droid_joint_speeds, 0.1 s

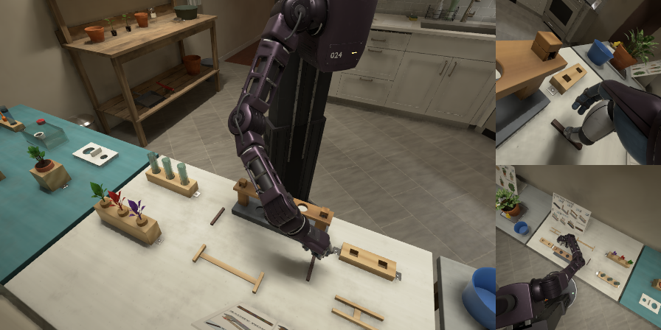R joints 21 35 -29 62 83 -54 -68, 470 -229 70, -2 8 -100, 57 82 5, 28, tips 12 19 104, 20 60 105, 5 60 105, -8 33 55, -18 33 50. Torso joints 867. Base. Camera 774 -529 724, -71 24 -66, 33 95 0

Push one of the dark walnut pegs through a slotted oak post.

[0.06, -0.05, -0.05, -0.09, -0.03, -0.04, -0.08, 0.65, 0.000, 0.000, 0.000, 0.000, 0.000, 0.000, 0.000, 0.000, 0.000, 0.000, 0.000, 0.000, 0.000, 0.000, 0.000, 0.000, 0.000, 0.000, 0.00]
